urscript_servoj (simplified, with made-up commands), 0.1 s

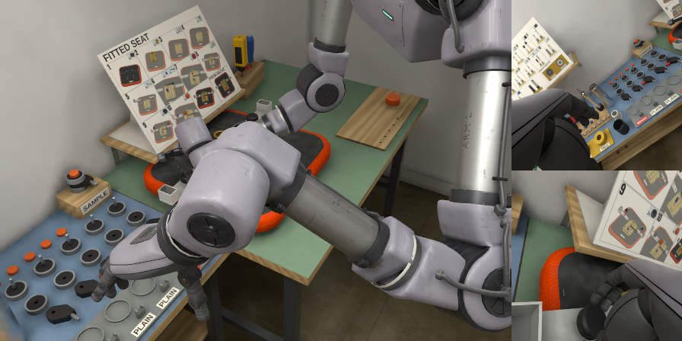R joints 4 -6 65 -45 -71 98, 418 -322 77, -2 0 -100, 15 -99 -1, 46, tips 15 16 124, 23 77 125, 5 77 125, -11 40 66, -27 38 60. L joints 10 36 124 52 -89 -18, 475 325 405, 6 6 -100, -74 67 0, 96, tips 15 12 123, 26 -105 124, 5 -106 125, -16 -106 122, -40 -102 103. Torso joints 658. Base. Camera 427 719 893, -15 -77 -62, -98 21 -3
right: servoj([0.0775, -0.0978, 1.1329, -0.7848, -1.2374, 1.7029])
right: rq_move(133)
right: set_thumb([0.015, 0.016, 0.124])
right: set_index([0.023, 0.077, 0.125])
right: set_middle([0.005, 0.077, 0.125])
right: set_ring([-0.011, 0.040, 0.066])
right: set_little([-0.027, 0.038, 0.060])
left: servoj([0.1741, 0.6219, 2.1603, 0.9142, -1.5609, -0.3090])
left: rq_move(0)
left: set_thumb([0.015, 0.012, 0.123])
left: set_index([0.026, -0.105, 0.124])
left: set_middle([0.005, -0.106, 0.125])
left: set_ring([-0.016, -0.106, 0.122])
left: set_little([-0.040, -0.102, 0.103])
set_torso([0.658])
set_base([0.000, 0.000, 0.0000])

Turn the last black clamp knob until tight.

right: servoj([-0.0627, -0.0506, 1.3005, -0.6950, -0.9319, 1.2433])
right: rq_move(132)
right: set_index([0.023, 0.078, 0.125])
right: set_ring([-0.011, 0.041, 0.065])
left: servoj([0.1741, 0.6200, 2.1607, 0.9118, -1.5614, -0.3099])
